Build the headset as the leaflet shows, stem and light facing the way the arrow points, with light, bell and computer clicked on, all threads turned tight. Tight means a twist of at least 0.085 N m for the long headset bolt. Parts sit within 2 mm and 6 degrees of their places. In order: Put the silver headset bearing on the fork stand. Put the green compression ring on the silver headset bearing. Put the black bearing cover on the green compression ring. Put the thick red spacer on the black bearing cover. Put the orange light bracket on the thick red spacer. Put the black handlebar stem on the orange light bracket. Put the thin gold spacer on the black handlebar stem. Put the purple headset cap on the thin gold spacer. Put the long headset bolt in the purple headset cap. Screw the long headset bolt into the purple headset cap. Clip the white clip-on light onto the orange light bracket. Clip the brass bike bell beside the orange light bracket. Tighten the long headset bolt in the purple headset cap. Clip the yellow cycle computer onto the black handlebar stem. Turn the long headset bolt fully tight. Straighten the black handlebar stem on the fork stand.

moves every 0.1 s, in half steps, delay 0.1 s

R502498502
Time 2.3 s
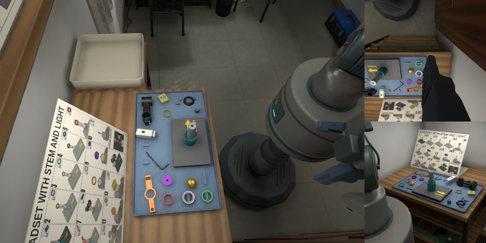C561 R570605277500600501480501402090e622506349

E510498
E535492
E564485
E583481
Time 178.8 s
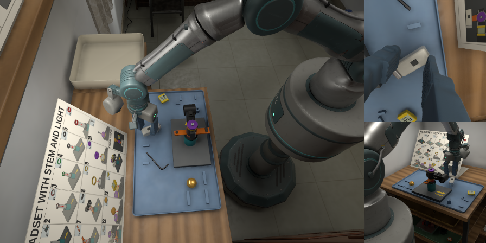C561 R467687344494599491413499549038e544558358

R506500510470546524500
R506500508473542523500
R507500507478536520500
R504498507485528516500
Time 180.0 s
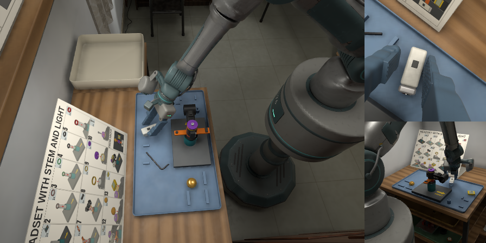C561 R469690348451584476456500590038e548552364

hold
hold
R503504499
R503512499500502500500
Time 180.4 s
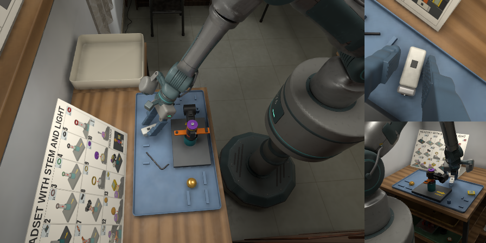C561 R468690348451584476456500590038e548552364

R503518499
R502520501
R503516499
R503508499
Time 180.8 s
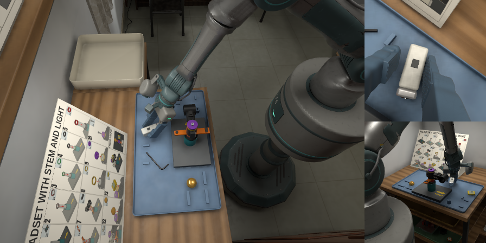C561 R468695348451584477457500590038e546555364

hold
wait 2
R504498500
R505498498500500500462
hold
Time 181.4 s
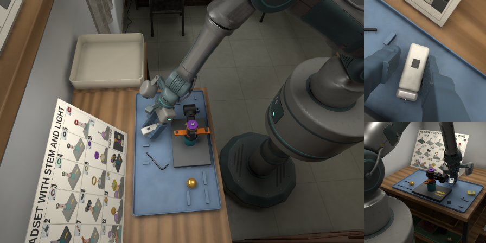C561 R469695347451584477457500590038e546556363

R503498499
hold
R502496501
R502486501
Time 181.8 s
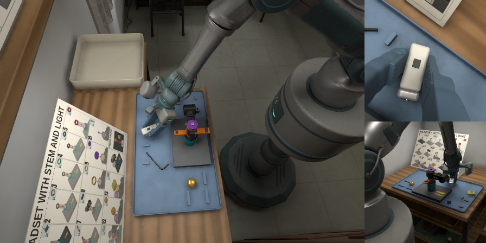C561 R469695347451584477457500590027e546556363

R502474501
R504466500
R504468500
R504480502
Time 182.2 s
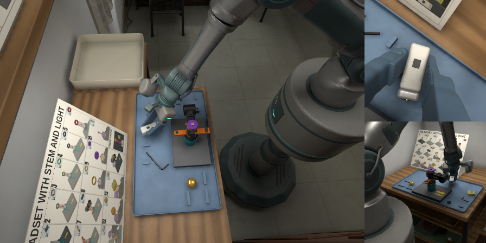C561 R469690347451584477457500590027e548551363

R504492502
hold
hold
hold
hold
